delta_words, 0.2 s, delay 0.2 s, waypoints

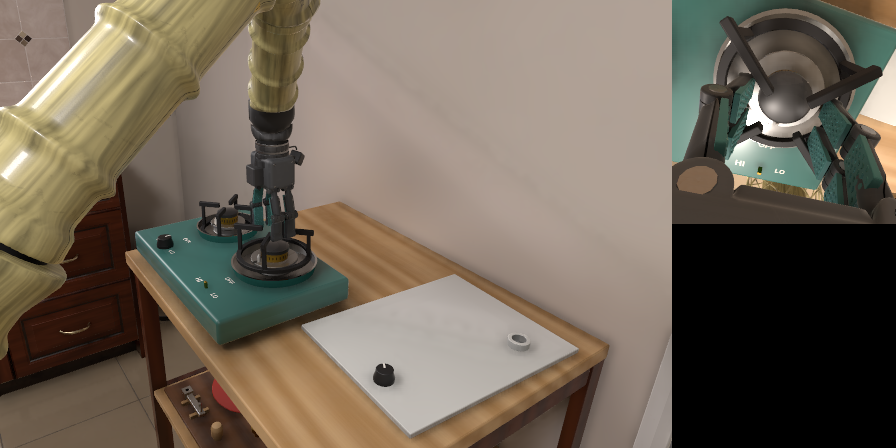R -110 445 993, 0 100 -1, 59 -1 -81, 61. Camera 602, 1 40 91, 100 -3 0

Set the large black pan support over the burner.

R right 0 tipaway 0 close 13
